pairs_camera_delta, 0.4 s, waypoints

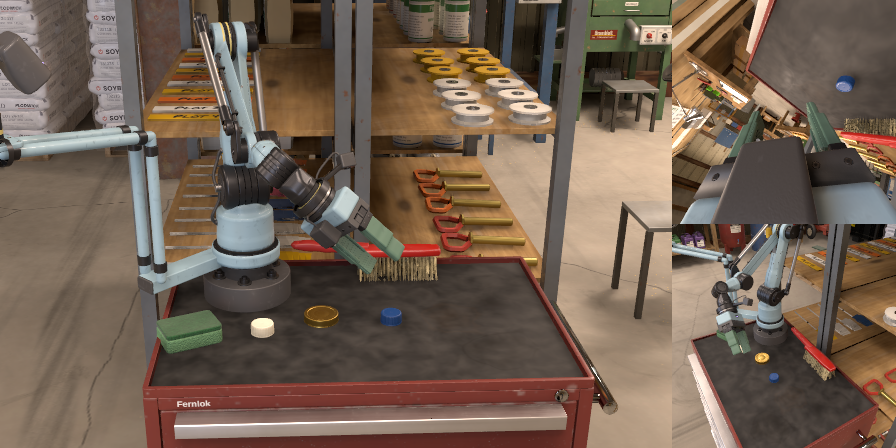R 69 50 1369, 73 62 27, -55 31 78, 63. Camera 721, 0 -93 -37

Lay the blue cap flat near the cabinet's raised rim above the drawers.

position x=+31 y=+16 z=+50 rotation rx=-34.3 ry=-26.4 rz=+3.4
